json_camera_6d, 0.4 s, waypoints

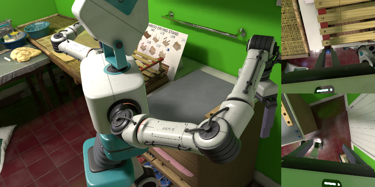R 359 86 871, 13 82 56, 24 52 -82, 128. L -219 -235 1691, 13 82 56, 64 36 -68, 21. Base. Camera 923, -13 -82 -56
{"right": {"position": [0.359, 0.086, 0.871], "rotation": [0.962, -0.239, 0.130, 0.240, 0.522, -0.818], "gripper": 0.128}, "left": {"position": [-0.219, -0.235, 1.691], "rotation": [0.758, -0.444, 0.478, 0.639, 0.360, -0.680], "gripper": 0.021}, "base": [0.000, 0.000, 0.000]}

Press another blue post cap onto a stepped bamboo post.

{"right": {"position": [0.359, 0.086, 0.871], "rotation": [0.962, -0.239, 0.130, 0.240, 0.522, -0.818], "gripper": 0.128}, "left": {"position": [-0.218, -0.226, 1.696], "rotation": [0.758, -0.445, 0.477, 0.640, 0.359, -0.680], "gripper": 0.000}, "base": [0.000, 0.000, 0.000]}
